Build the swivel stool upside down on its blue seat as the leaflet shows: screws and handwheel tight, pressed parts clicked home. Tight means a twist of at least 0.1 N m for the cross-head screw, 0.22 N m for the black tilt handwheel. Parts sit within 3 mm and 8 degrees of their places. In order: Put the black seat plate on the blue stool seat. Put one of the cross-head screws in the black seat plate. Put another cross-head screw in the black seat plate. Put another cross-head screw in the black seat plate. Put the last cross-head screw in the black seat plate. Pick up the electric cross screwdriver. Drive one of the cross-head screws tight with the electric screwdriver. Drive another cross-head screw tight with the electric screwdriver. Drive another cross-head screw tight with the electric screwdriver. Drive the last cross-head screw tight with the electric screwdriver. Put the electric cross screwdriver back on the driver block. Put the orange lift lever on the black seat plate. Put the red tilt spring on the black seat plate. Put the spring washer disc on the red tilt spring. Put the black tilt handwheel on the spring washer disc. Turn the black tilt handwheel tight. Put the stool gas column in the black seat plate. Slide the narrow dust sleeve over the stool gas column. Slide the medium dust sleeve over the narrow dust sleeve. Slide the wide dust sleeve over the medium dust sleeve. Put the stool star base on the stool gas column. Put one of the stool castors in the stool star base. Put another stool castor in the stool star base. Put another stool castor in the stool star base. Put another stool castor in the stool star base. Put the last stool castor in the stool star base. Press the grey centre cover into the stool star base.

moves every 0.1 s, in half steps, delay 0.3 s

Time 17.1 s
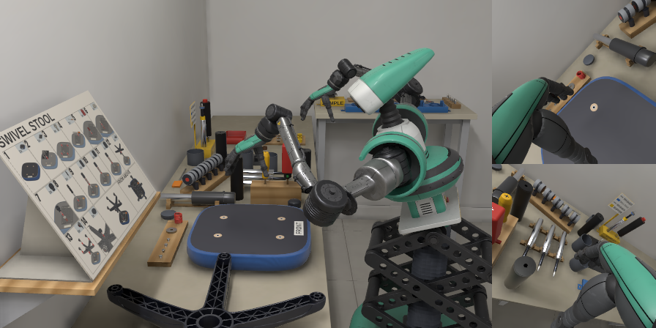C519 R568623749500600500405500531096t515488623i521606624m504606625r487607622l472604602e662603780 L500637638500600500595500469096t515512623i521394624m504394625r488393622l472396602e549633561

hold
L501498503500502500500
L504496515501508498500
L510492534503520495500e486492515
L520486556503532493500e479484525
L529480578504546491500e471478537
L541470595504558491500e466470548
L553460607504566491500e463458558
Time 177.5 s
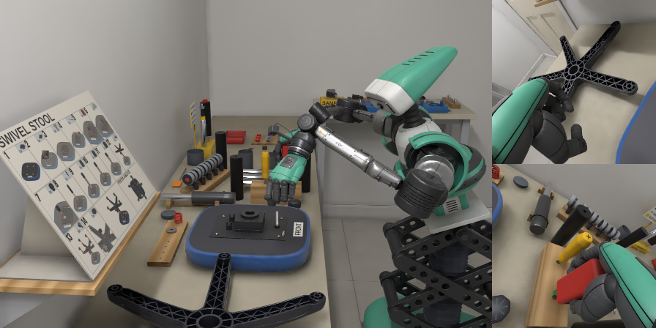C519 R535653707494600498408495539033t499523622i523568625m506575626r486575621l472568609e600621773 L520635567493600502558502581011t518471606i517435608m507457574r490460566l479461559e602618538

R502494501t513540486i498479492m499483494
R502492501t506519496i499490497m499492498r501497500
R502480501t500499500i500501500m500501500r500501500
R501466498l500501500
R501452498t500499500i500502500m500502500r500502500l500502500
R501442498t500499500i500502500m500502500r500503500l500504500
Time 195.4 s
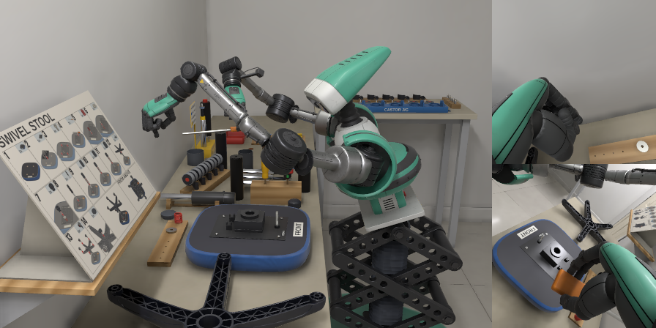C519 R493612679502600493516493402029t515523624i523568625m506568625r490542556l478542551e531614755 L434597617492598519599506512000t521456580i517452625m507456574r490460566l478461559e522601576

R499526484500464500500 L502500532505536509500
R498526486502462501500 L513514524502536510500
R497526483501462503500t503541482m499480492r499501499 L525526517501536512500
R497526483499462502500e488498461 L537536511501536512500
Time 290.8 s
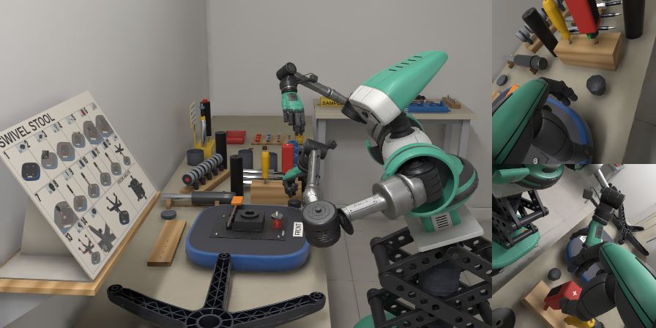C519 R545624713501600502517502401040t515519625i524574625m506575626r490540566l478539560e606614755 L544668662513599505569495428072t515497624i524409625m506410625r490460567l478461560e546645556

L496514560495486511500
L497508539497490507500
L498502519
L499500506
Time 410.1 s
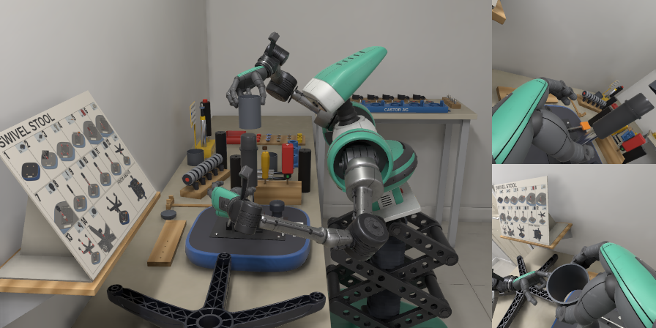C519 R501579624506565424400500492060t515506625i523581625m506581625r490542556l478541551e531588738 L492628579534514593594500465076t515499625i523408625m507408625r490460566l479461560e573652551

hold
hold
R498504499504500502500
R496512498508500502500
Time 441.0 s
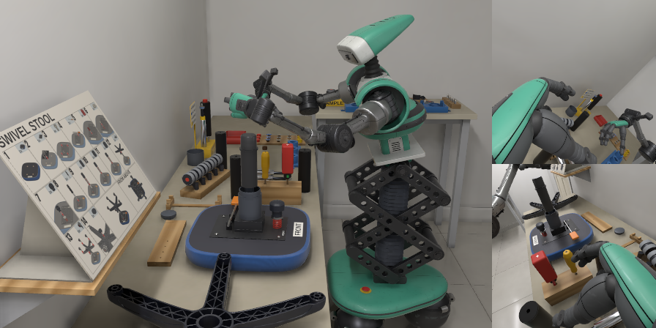C519 R524624755554565446429500429086t515496625i524597626m506597626r491540566l479539559e569630851 L501585670530523592593513466096t515509624i523397625m507397625r490460566l479461560e569617659

B523444500
B521449500
B518457500
B514467500
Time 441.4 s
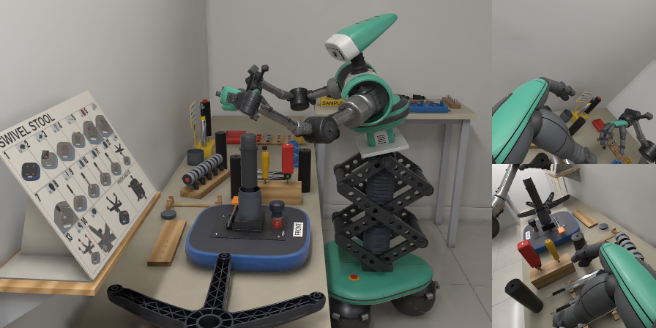C519 R516624781554565446429500429086t515496625i524597626m506597626r491540566l479539559e561630876 L492586696530523592593513466096t515509624i523397625m507397625r490460566l479461560e561617684

B509478500
B504490500
hold
hold
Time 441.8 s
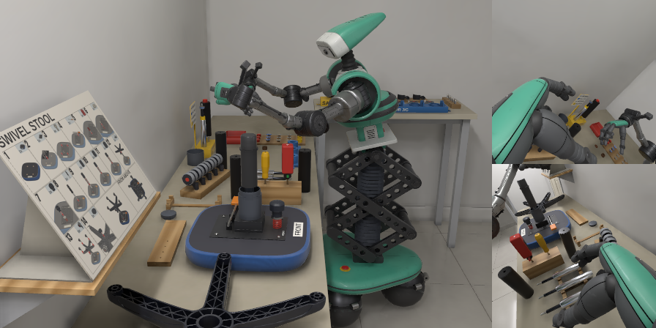C519 R510624800554564446429500429086t515496625i524597626m506597626r491540566l479539559e555630896 L487585714530523592593513466096t515509624i523397625m507397625r490460566l479461560e555617704

hold
hold
hold
hold
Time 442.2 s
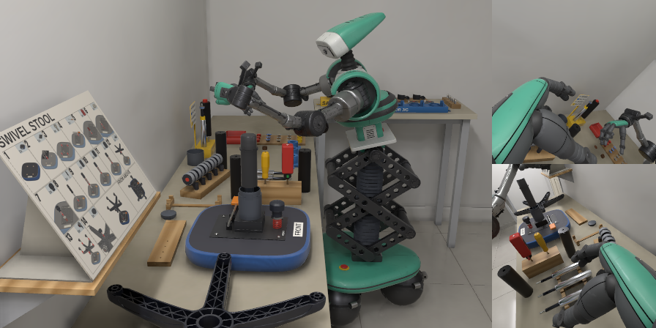C519 R510624800554565446430500429086t515496625i524597626m506597626r491540566l479539559e554630898 L487585714530523593593513466096t515509624i523397625m507397625r490460566l479461560e554617706

hold
hold
hold
L492500516500502500500
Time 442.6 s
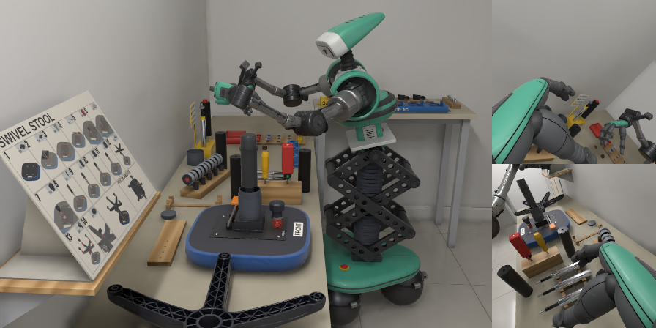C519 R510624800554564446429500429086t515496625i524597626m506597626r491540566l479539559e554630898 L487585715530523592593513466096t515509624i523397625m507397625r490460566l479461560e554617706

L481504535
L465506559502506501500
L457508577501508503500
L449510589501508503500
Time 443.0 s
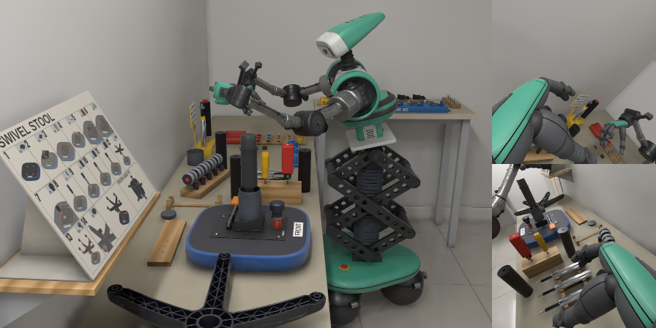C519 R510624800554565446429500429086t515496625i524597626m506597626r491540566l479539559e554630898 L485586717531523592593513465096t515509624i523397625m507397625r490460566l479461560e554617707

L447512592501508503500
L446514594504508502500
L449516593502508501500
L450522591499506502500
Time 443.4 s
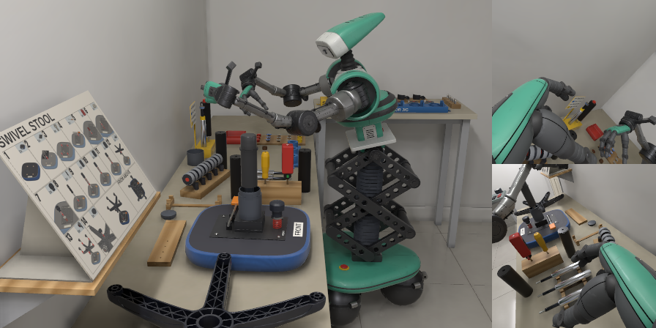C519 R510624800554565446429500429086t515496625i524597626m506597626r491540566l479539559e554630898 L476588734536523590591515460096t515509624i523397625m507397625r490460566l479461560e548618714

L450528591497502501500
L453534588488494497500
L456536588477486493500
L459542585472480493500
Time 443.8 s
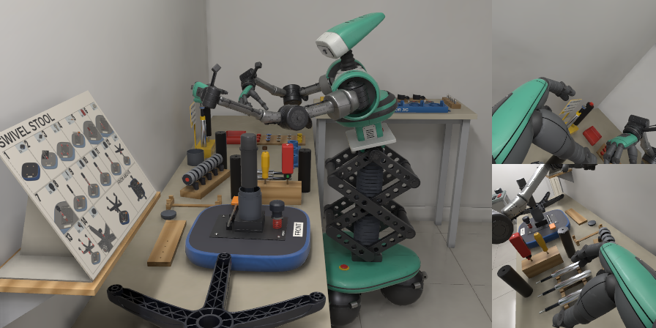C519 R510624800554565446429500429086t515496625i524597626m506597626r491540566l479539559e554630898 L465592753541523588588516455096t515509624i523397625m507397625r490460566l479461560e541616725

L462546584472480493500
L464552580472480493500
L466556579472480493500
L468566576472480493500
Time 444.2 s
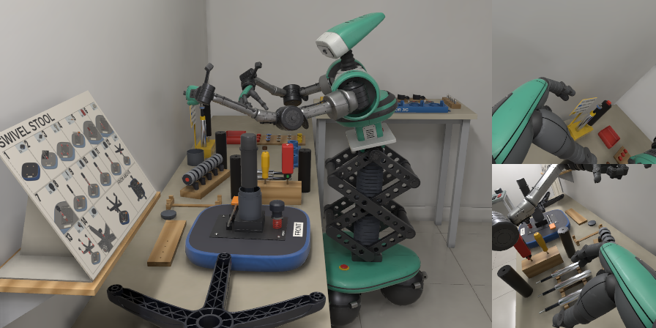C519 R510624800554565446429500429086t515496625i524597626m506597626r491540566l479539559e554630898 L455601772533535587593505463096t515509624i523397625m507397625r490460566l479461560e538618732

L473570571474482494500
L478578565480486499500e502526519
L481584558486490506500
L487592551489494508500
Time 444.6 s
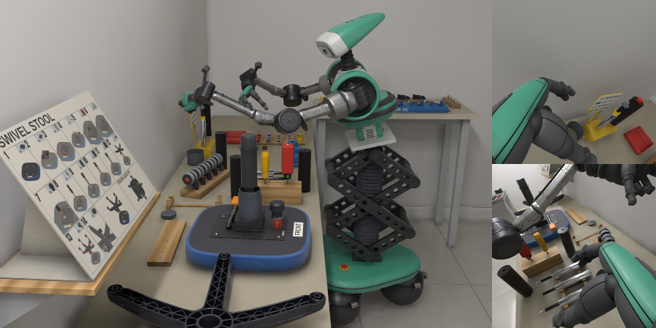C519 R510624800554565446429500429086t515496625i524597626m506597626r491540566l479539559e554630898 L447614789523551583597494476096t515509624i523397625m507397625r490460566l479461560e537623738

L490592548489494508500
L492594545489492508500
L493592543490492506500
L494584539491494505500
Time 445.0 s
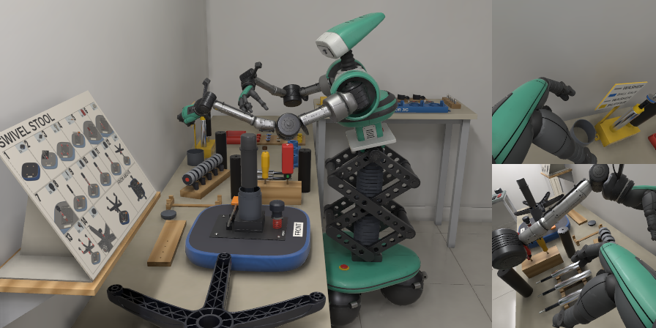C519 R510624800554565446429500429086t515496625i524597626m506597626r491540566l479539559e554630898 L443633801516560578598496483096t515509624i523397625m507397625r490460566l479461560e538629743

L497572539493496505500
L497560539
L497552539
L499548539
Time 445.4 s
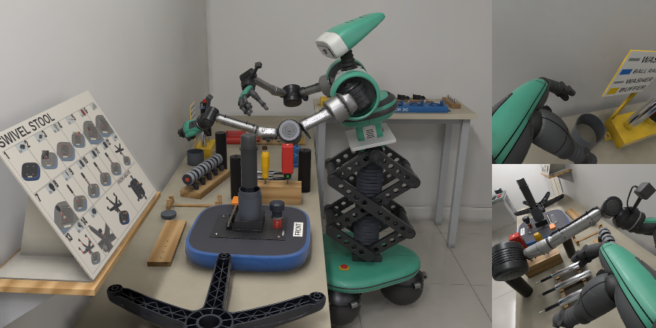C519 R510624800554565446429500429086t515496625i524597626m506597626r491540566l479539559e554630898 L441652810510566574599499488096t515509624i523397625m507397625r490460566l479461560e540637748

L499544539
L498536532
L500526524
L500512513
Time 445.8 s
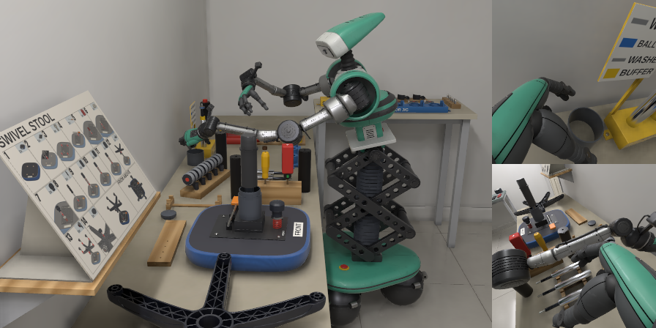C519 R510624800554565446429500429086t515496625i524597626m506597626r491540566l479539559e554630898 L440664819509566574599500488096t515509624i523397625m507397625r490460566l479461560e541639754

hold
hold
hold
L501500498
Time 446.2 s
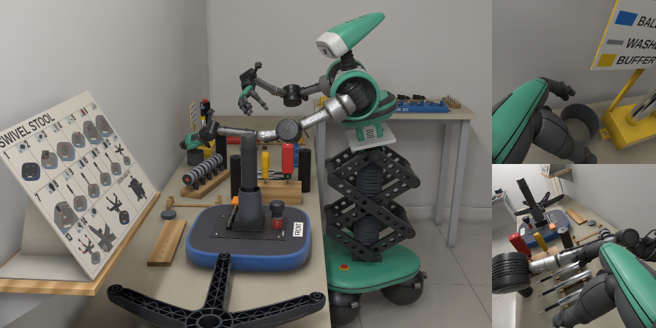C519 R510624800554565446429500429086t515496625i524597626m506597626r491540566l479539559e554630898 L439668823509566574599500488096t515509624i523397625m507397625r490460566l479461560e541639759

L496502505
L490504515498502499500
L485502522
L488504521499502502500
L492504516499502502500
hold
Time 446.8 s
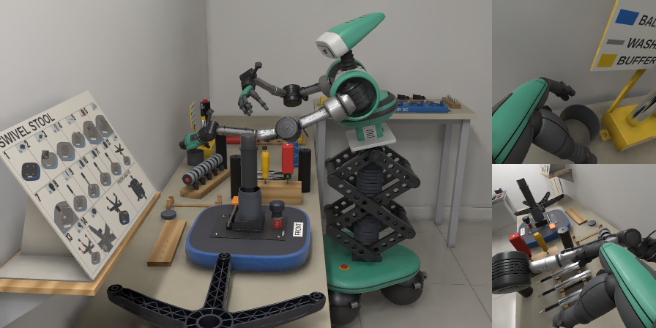C519 R510624800554565446429500429086t515496625i524597626m506597626r491540566l479539559e554630898 L438669824509567574599500488096t515509624i523397625m507397625r490460566l479461560e539636761

L499498502
hold
hold
R500506500e500520491 L500508500e499504502
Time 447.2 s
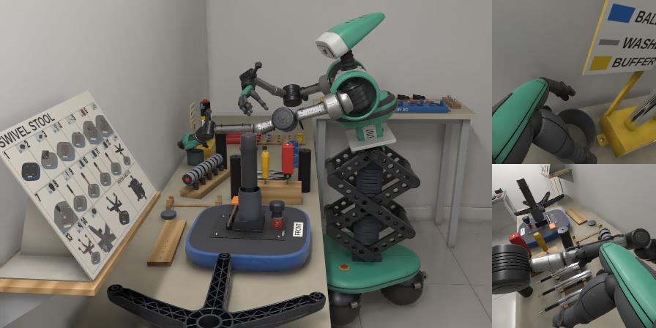C519 R510624800554565446429500429086t515496625i524597626m506597626r491540566l479539559e554630898 L436670828510567574599500486096t515509624i523397625m507397625r490460566l479461560e537628767

R500522500e498556477 L502526501499502497500e499538502
R498538499499500497500e493584468 L501540503e503578499
R498538499e491584469 L497542501e504594497
R500520500e491562472 L496516500e506570501
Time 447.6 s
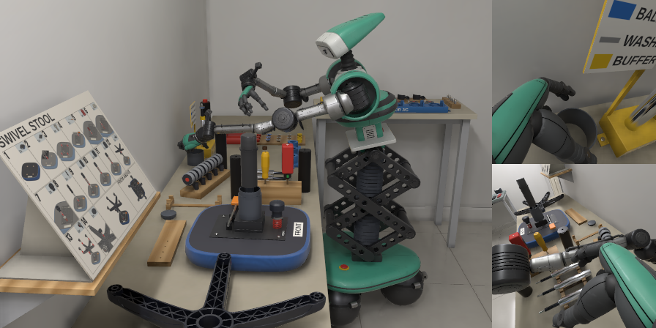C519 R510625800554565446429500429086t515496625i524597626m506598626r491540566l479539559e554631898 L437671828510567573599500486096t515509624i523397625m507397625r490460566l479461560e537629767

R504500500501500503500e496532476 L500494500501500503500e506532505
R507492499 L504486502
hold
hold
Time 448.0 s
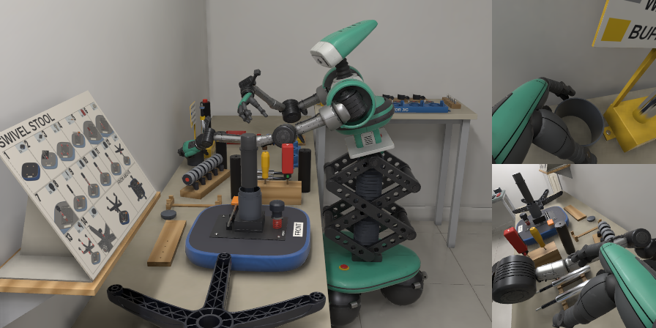C519 R509632801555564446429500429086t515496625i524597626m506597626r491540566l479539559e553648892 L436678828511567573599499486096t515509624i523397625m507397625r490460566l479461560e537645768

L498504499
L500504500t500499501i500502501m500502500
L500508500
L500516500i500502500
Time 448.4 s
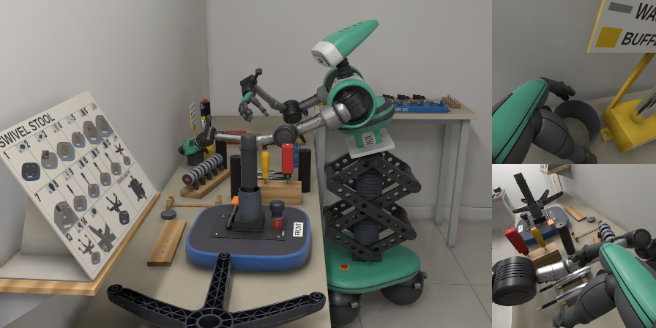C519 R510631800554565446429500429086t515496625i524597626m506597626r491540566l479539559e553649890 L437677828510567573599500486096t515509624i523397625m507397625r490460566l479461560e538645768

L500518500
L500514500
Lt500496501i500497499m500502500
Lt499487503i500500501m500506500r500500498l500500498
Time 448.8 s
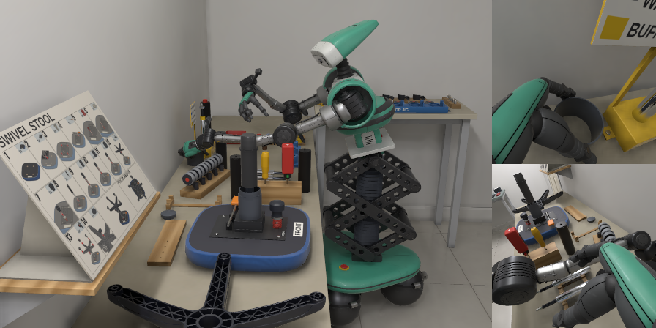C519 R510631800554565446429500429086t515496625i524597626m506597626r491540566l479539559e553649890 L436679828511567573599500486093t515508624i523400626m507399625r490460566l479461560e537645768

Lt499479503i500504501m500510500r500500497l501500497
Lt500483502i500506501
L500502500t500492500i500508501r500500497l501499497e499500493
Li499510502m500504500r500500497e498498490
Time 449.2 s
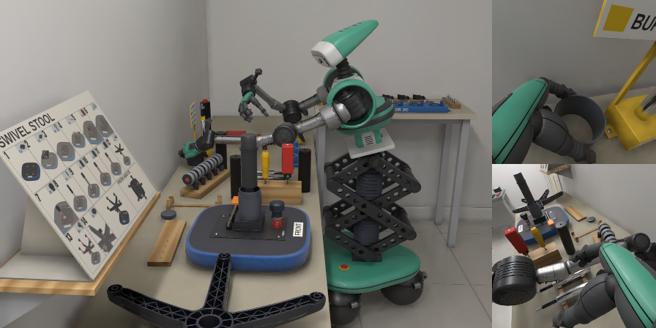C519 R510631800554565446429500429086t515496625i524597626m506597626r491540566l479539559e553649890 L436680828510567573599500486085t515502626i523401627m507403625r490460565l478461559e537644769

L499504497i499508501m500505500l500500498
Lt500493500r500500497l500500498
Lt500491500l500500498
Li500503500r500499497l500499498
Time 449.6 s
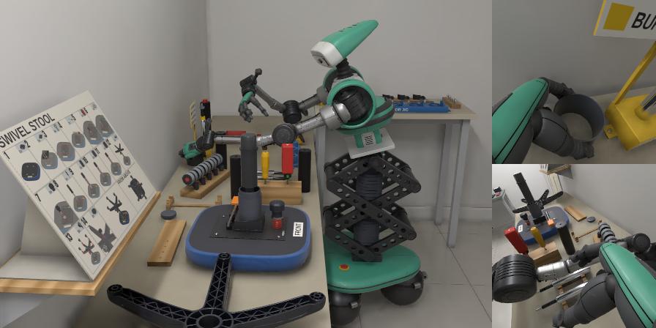C519 R510631800554565446429500429086t515496625i524597626m506597626r491540566l479539559e553649890 L436681828510567573599500486076t515498626i524405627m507407625r491460561l479460555e537644768

L502502501i500504500m499504500l500499498
Lt500491500
Lt500490500m499505500r499499499
L500498500i499504500l500499499
L500486500
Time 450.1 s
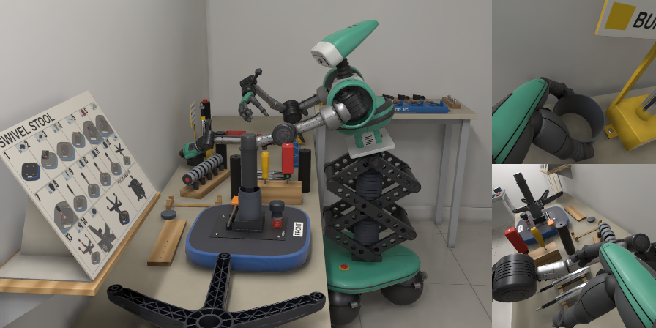C519 R510631800554565446429500429086t515496625i524597626m506597626r491540566l479539559e553649890 L436681828510567573599500486075t515498625i524407627m507408625r491459558l479460553e537644767

L500468496501500498500t500490500i500505500m500506500r500499499
L503450484503500495500
L508438464503502490500
L513436435504506482500
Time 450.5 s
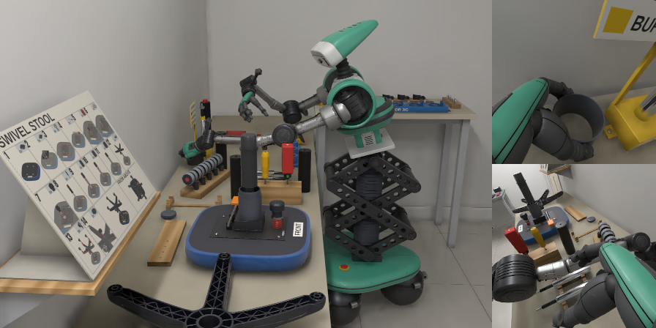C519 R510631800554564446429500429086t515496625i524597626m506598626r491540566l479539559e553649890 L436679828511567573599500486074t515497625i523408626m506408625r490458557l478458551e537644767

L517436417507508477500
L517434413507508477500
L517428419507508477500
L513416431505506480500
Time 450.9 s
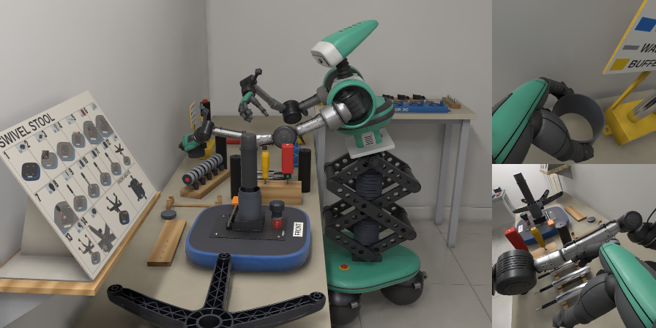C519 R510631800554564446429500429086t515496625i524597626m506597626r491540566l479539559e553649890 L439667818519564574598490484074t515498625i523409626m506409625r490458556l478458551e537645762

L510408443504500487500
L506400456502494496500
L502394468499492502500
L501388480499490506500
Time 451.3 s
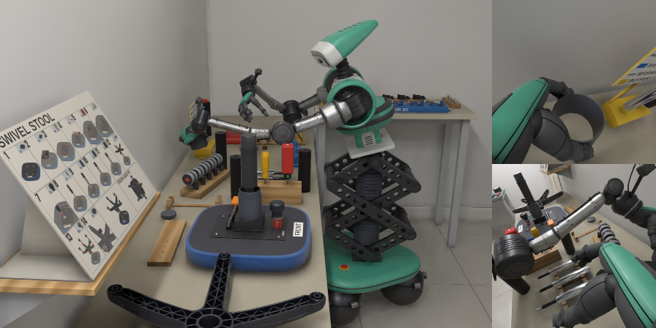C519 R510631800554564446429500429086t515496625i524597626m506597626r491540566l479539559e553649890 L443651802531558576595476479074t515498625i523409626m506409625r490458556l478458551e534638753

L498388486499490506500
L497390488499490506500
L497388488500490504500
L497390488498490504500
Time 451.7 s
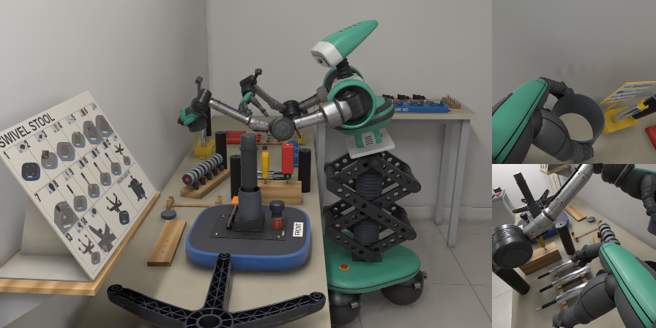C519 R510631800554564446429500429086t515496625i524597626m506597626r491540566l479539559e553649890 L443628795524558578597478486074t515498625i523409626m506409625r490458556l478458551e532633749

L497388488497488505500t501489501i499504500r500499500
L497390488499488506500
L498390486499490506500
L499392479499490506500
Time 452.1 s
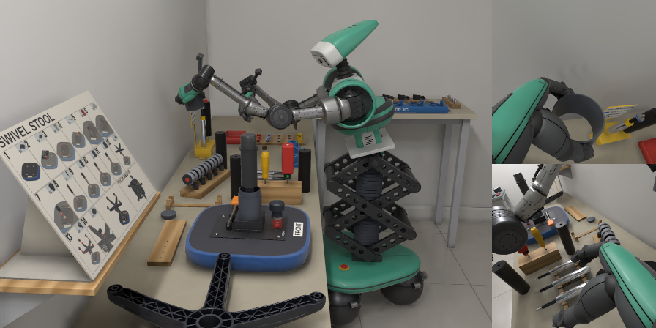C519 R510631800554564446429500429086t515496625i524597626m506597626r491540566l479539559e553649890 L442605792516560578598481494074t515498625i523409626m506409625r490458556l478458551e530621748

L503396470497486507500
L509402453497484510500
L514410438497480510500
L517424422497478510500
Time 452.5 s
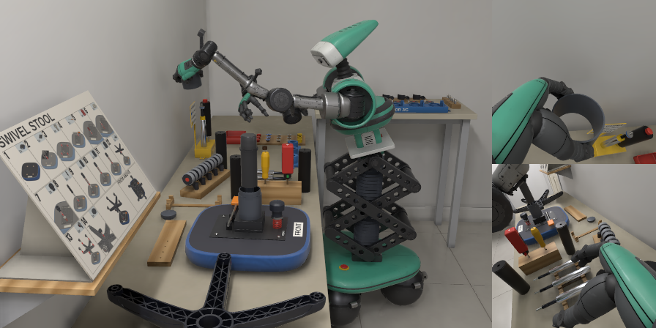C519 R510631800554564446429500429086t515496625i524597626m506597626r491540566l479539559e553649890 L441582788507561579599486503074t516497625i523408626m506409625r490457556l478458551e530604749

L522436417497480510500e513488455
L523448420497482510500
L519456432498484508500
L514468451497488505500
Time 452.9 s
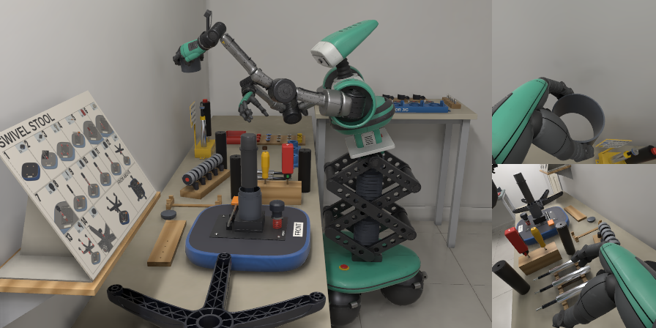C519 R510631800554564446429500429086t515496625i524597626m506597626r491540566l479539559e553649890 L444564774490563577598493518074t516497625i523408626m506409625r490457556l478458551e532594745

L509480471498494504500
L504490487
hold
L500500500
